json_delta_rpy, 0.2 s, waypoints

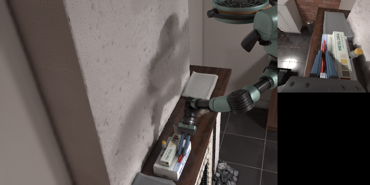R 547 -41 81, 53 50 -68, 69 -72 0, 12. Camera 990 859 1096, -24 -80 -54, -93 36 -12

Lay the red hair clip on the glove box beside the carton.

{"arm": {"position": {"x": 0.6, "y": -0.4, "z": -0.3}, "rotation": {"roll": -0.1, "pitch": 0.0, "yaw": 0.0}, "grip": 0.12}}
